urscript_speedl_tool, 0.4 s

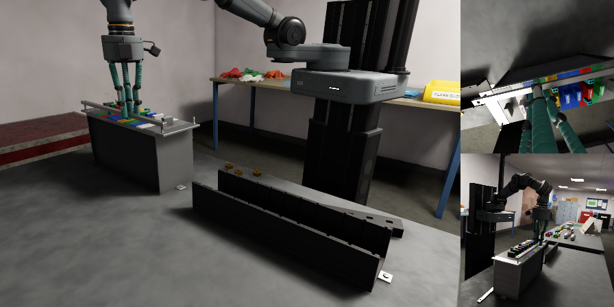R -275 192 808, 0 100 1, -99 0 14, 22. Base. Camera 408, 1 36 93, 100 -2 0

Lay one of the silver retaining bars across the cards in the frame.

speedl(in_tool([0.001, 0.000, 0.016, 0.00, 0.00, 0.00]), a=5)
rq_move(255)
set_base([0.000, 0.000, 0.000])
